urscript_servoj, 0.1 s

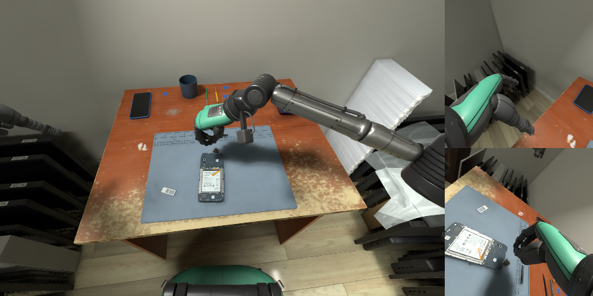R joints 70 32 -72 99 77 -55 -24, 486 39 841, 10 5 -99, 15 99 7, 0, tips 16 46 122, 22 54 122, 5 45 115, -9 33 67, -20 33 63. L joints -21 68 36 142 34 -97 113, 422 408 973, 47 -8 -88, -24 -97 -4, 96, tips 15 12 123, 21 -106 124, 4 -106 125, -13 -107 122, -28 -104 102. Torso joints 217. Base. Head 0 44. Camera 148 0 1258, 60 0 -80, 0 -100 0
servoj([1.2169, 0.5625, -1.2554, 1.7299, 1.3386, -0.9633, -0.4225]) # right
rq_move(255) # right
set_thumb([0.016, 0.046, 0.122]) # right
set_index([0.022, 0.054, 0.122]) # right
set_middle([0.005, 0.045, 0.115]) # right
set_ring([-0.009, 0.033, 0.067]) # right
set_little([-0.020, 0.033, 0.063]) # right
servoj([-0.3705, 1.1817, 0.6344, 2.4796, 0.5884, -1.6944, 1.9674]) # left
rq_move(0) # left
set_thumb([0.015, 0.012, 0.123]) # left
set_index([0.021, -0.106, 0.124]) # left
set_middle([0.004, -0.106, 0.125]) # left
set_ring([-0.013, -0.107, 0.122]) # left
set_little([-0.028, -0.104, 0.102]) # left
set_torso([0.217])
set_base([0.000, 0.000, 0.0000])
set_head([0.0025, 0.7664])

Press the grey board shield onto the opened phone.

servoj([1.2404, 0.5623, -1.2652, 1.7154, 1.4094, -1.0115, -0.3977]) # right
set_thumb([0.017, 0.051, 0.120]) # right
set_index([0.020, 0.041, 0.116]) # right
set_middle([0.005, 0.043, 0.114]) # right
set_ring([-0.010, 0.032, 0.068]) # right
set_little([-0.019, 0.034, 0.062]) # right
servoj([-0.3707, 1.1827, 0.6328, 2.4787, 0.5879, -1.6932, 1.9684]) # left
set_base([0.000, 0.000, 0.0001])
set_head([0.0038, 0.7662])
